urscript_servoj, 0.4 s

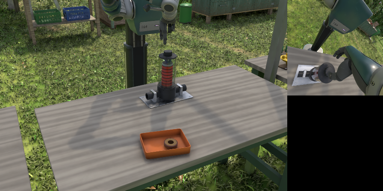R joints 128 28 -120 105 -23 80 75, 366 -20 316, 1 1 -100, -94 34 -1, 61, tips 14 8 124, 24 84 125, 6 85 125, -10 41 63, -21 40 57. Torso joints 674. Base. Camera 1605 -613 738, -82 32 -47, 37 93 -1
servoj([2.2264, 0.4921, -2.0948, 1.8335, -0.4042, 1.4023, 1.3003])
rq_move(93)
set_thumb([0.014, 0.008, 0.124])
set_index([0.024, 0.084, 0.125])
set_middle([0.006, 0.085, 0.125])
set_ring([-0.010, 0.041, 0.063])
set_little([-0.021, 0.040, 0.057])
set_torso([0.674])
set_base([0.000, 0.000, 0.0000])

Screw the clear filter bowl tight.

servoj([2.3737, 0.6261, -2.0770, 2.0384, -0.3413, 1.4064, 1.3802])
rq_move(94)
set_thumb([0.015, 0.009, 0.125])
set_ring([-0.010, 0.040, 0.066])
set_little([-0.021, 0.039, 0.060])
set_torso([0.675])
set_base([0.000, 0.000, 0.0002])
